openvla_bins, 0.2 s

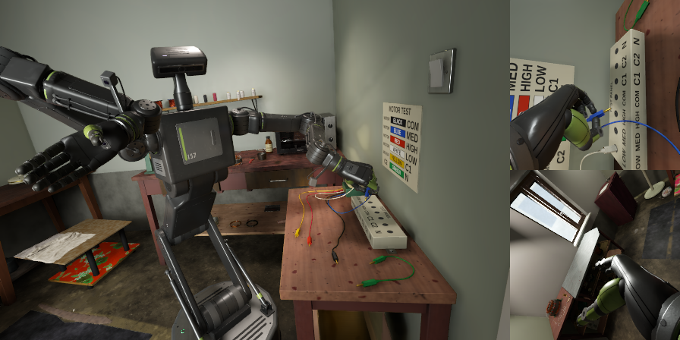R -309 -22 394, 26 36 -90, -90 43 -8, 96, tips 15 -12 123, 21 106 124, 4 106 125, -13 107 122, -28 104 102. L 393 76 843, 65 59 47, -55 -6 84, 1, tips 18 -34 106, 18 -57 108, 7 -44 67, -10 -42 60, -21 -40 54. Base. Camera 449, -13 -95 -27

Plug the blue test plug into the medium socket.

128 128 128 128 128 128 255 128 128 128 128 128 128 128 128 128 128 128 128 128 128 128 143 122 147 153 144 110 0 128 128 128 128 128 128 128 128 128 128 128 128 128 128 128 128 128 128
